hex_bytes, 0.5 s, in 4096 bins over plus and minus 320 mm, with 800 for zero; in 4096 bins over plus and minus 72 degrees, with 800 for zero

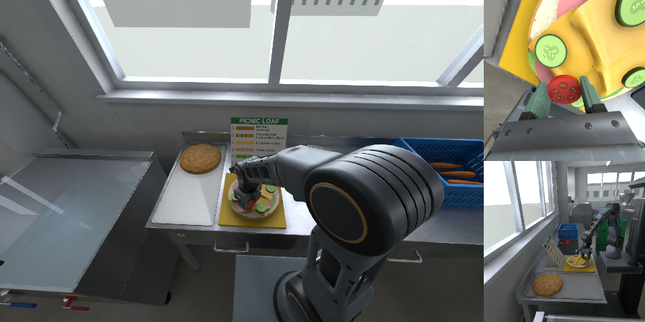R 24 567 334, 1 100 2, 69 -2 73, 52. Base. Camera 648, 0 72 70, 100 0 0

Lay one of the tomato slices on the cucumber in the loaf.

7FE7EE86880C8037FC75F800800800
